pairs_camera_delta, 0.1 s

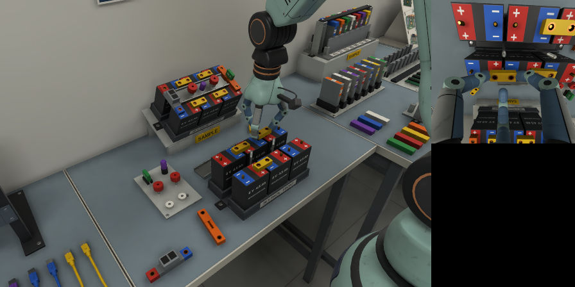R 111 -41 784, -2 77 64, -98 10 -15, 39, tips 0 -33 146, 27 17 147, -15 9 143. Base. Camera 584, -1 -79 -62

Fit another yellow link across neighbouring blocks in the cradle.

position x=+0 y=+4 z=+3 grip=-15 thumb thumb_x=+0 thumb_y=+10 thumb_z=-3 index index_x=-9 index_y=-13 index_z=-4 middle middle_x=+0 middle_y=+0 middle_z=+0
